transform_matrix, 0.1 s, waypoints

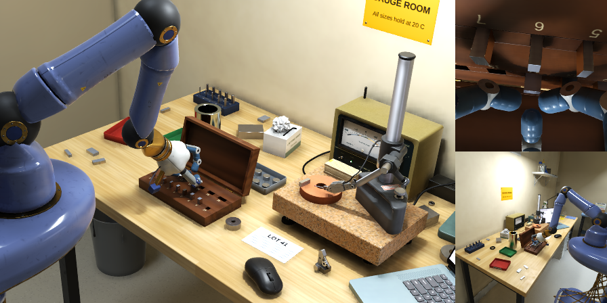R 553 13 51, 70 -3 -71, 30 92 26, 12, tips 0 -18 133, 13 9 133, -7 5 130. Base. Camera -467 -1067 942, 64 60 -48, 70 -71 3
matrix: -0.646 0.302 0.701 0.553 0.398 0.917 -0.029 0.013 -0.652 0.261 -0.712 0.051; gripper: 0.012; thumb: 0.000 -0.018 0.133; index: 0.013 0.009 0.133; middle: -0.007 0.005 0.130
base: 0.000 0.000 0.000

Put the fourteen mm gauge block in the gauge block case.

matrix: -0.643 0.300 0.704 0.553 0.400 0.916 -0.026 0.013 -0.653 0.265 -0.709 0.051; gripper: 0.022; thumb: 0.000 -0.020 0.133; index: 0.017 0.011 0.133; middle: -0.014 0.009 0.131
